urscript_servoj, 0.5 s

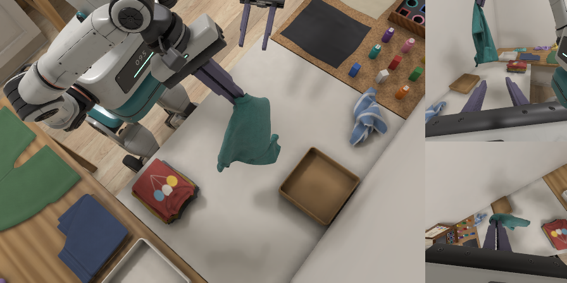R joints 155 10 -115 53 -48 90 83, 514 -68 474, 55 15 -82, -53 -70 -48, 4. L joints 92 90 -74 117 -30 56 -54, 405 200 244, 28 -89 -34, -95 -30 0, 56. Torso joints 218. Base. Camera 692 -330 1065, -26 25 -93, 85 52 -10
servoj([2.7056, 0.1702, -2.0077, 0.9208, -0.8347, 1.5636, 1.4438]) # right
rq_move(247) # right
servoj([1.6116, 1.5698, -1.2985, 2.0463, -0.5230, 0.9816, -0.9344]) # left
rq_move(144) # left
set_torso([0.218])
set_base([0.000, 0.000, 0.0000])

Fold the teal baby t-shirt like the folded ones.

servoj([2.7061, 0.1703, -2.0081, 0.9211, -0.8344, 1.5632, 1.4461]) # right
rq_move(255) # right
